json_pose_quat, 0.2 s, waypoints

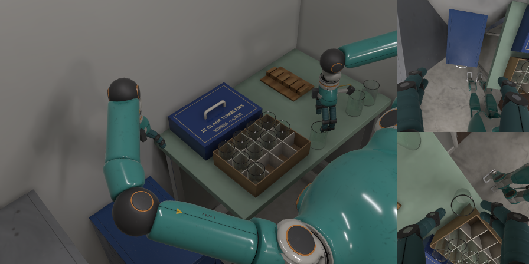R 341 -319 923, 0 1 -100, -77 64 0, 64, tips 0 -41 145, 12 40 146, -12 40 147. L 540 254 1075, 0 0 -100, 0 -100 0, 126, tips 0 75 145, 12 -74 147, -12 -74 147. Base. Camera -168 645 1968, 53 -45 -72, -70 -70 -8
{"right": {"position": [0.341, -0.319, 0.923], "rotation": [0.002, -0.426, 0.905, 0.002], "gripper": 0.064, "thumb": [0.000, -0.041, 0.145], "index": [0.012, 0.040, 0.146], "middle": [-0.012, 0.040, 0.147]}, "left": {"position": [0.540, 0.254, 1.075], "rotation": [0.000, 1.000, 0.000, 0.000], "gripper": 0.126, "thumb": [0.000, 0.075, 0.145], "index": [0.012, -0.074, 0.147], "middle": [-0.012, -0.074, 0.147]}, "base": [0.000, 0.000, 0.000]}

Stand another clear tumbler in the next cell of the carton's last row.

{"right": {"position": [0.343, -0.318, 0.904], "gripper": 0.065, "thumb": [0.000, -0.042, 0.145]}}
